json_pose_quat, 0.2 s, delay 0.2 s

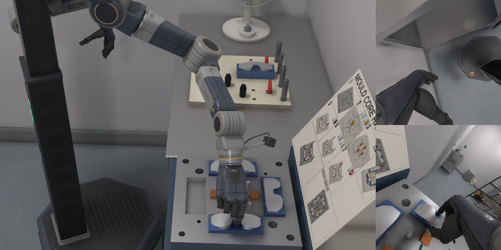R 232 -740 82, -2 -6 -100, -33 -94 6, 18, tips 17 23 124, 15 67 126, 7 45 64, -10 42 57, -22 41 52. L 116 257 63, -67 14 -73, -75 -9 66, 96, tips 15 12 123, 21 -106 124, 4 -106 125, -13 -107 122, -28 -104 102. Base. Camera -243 -1524 1087, 31 72 -62, 92 -39 1
{"right": {"position": [0.232, -0.740, 0.082], "rotation": [0.031, 0.985, -0.170, -0.006], "gripper": 0.018, "thumb": [0.017, 0.023, 0.124], "index": [0.015, 0.067, 0.126], "middle": [0.007, 0.045, 0.064], "ring": [-0.010, 0.042, 0.057], "little": [-0.022, 0.041, 0.052]}, "left": {"position": [0.116, 0.257, 0.063], "rotation": [0.195, 0.671, -0.645, -0.310], "gripper": 0.096, "thumb": [0.015, 0.012, 0.123], "index": [0.021, -0.106, 0.124], "middle": [0.004, -0.106, 0.125], "ring": [-0.013, -0.107, 0.122], "little": [-0.028, -0.104, 0.102]}, "base": [0.000, 0.000, 0.000]}

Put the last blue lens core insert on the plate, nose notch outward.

{"right": {"position": [0.251, -0.708, 0.115], "rotation": [0.034, 0.995, -0.098, -0.004], "gripper": 0.022, "thumb": [0.015, 0.021, 0.124], "index": [0.015, 0.072, 0.126], "middle": [0.006, 0.044, 0.073], "ring": [-0.010, 0.040, 0.065], "little": [-0.022, 0.040, 0.057]}, "left": {"rotation": [0.195, 0.671, -0.645, -0.309]}}
